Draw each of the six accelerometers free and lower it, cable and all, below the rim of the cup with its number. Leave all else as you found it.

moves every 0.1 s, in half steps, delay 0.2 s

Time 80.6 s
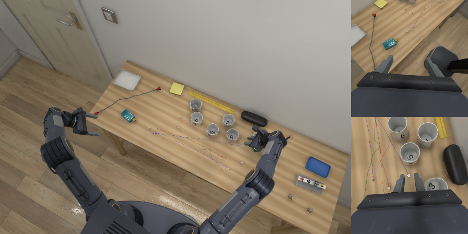C565 R586854376459587528556500583026e571766302 L389817388560579513522500402088e387727324

R494550499499490498500
R488550503
R488538503
R491520501
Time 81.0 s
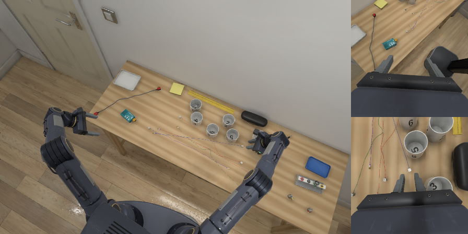C565 R588862374456587520542500591026e572777305 L389817388560579513522500402088e387727324

hold
hold
hold
R490510504498502497500
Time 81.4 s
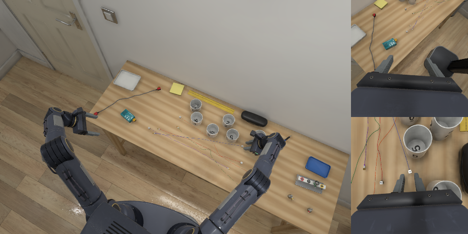C565 R586868375456588520542500591026e571780306 L389817388560579513522500402088e387727324

R482520509496502490500
R477522509495502489500 L499500498
R480518510496502490500
R485514507497502492500
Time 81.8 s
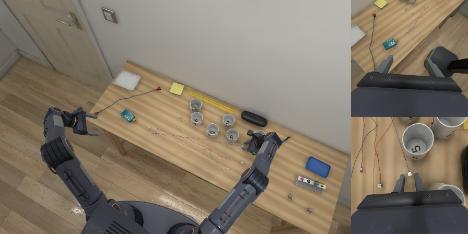C565 R584871376460590519543500590026e570779307 L389817388560579513522500402088e387727324

R488510503497500495500
hold
hold
hold
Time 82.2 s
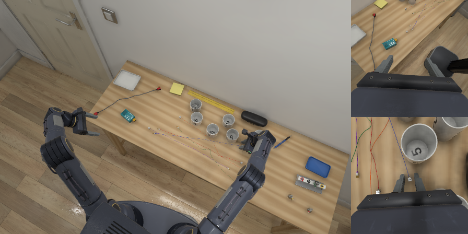C565 R581874377465592517544500590026e567779310 L389817388560579513522500402088e387727324

R500500500502500499482
hold
R499498498
hold
hold
